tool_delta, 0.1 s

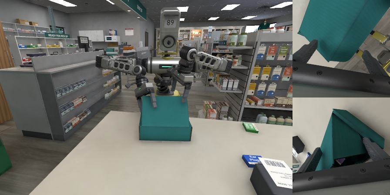R 8 313 691, 22 84 -50, -59 52 62, 100. L 164 245 710, -12 98 14, -28 -17 95, 110. Base. Camera 446, 0 35 94, 100 0 0

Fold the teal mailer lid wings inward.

R500500501499500500499 L501502502500490524492 B500500500
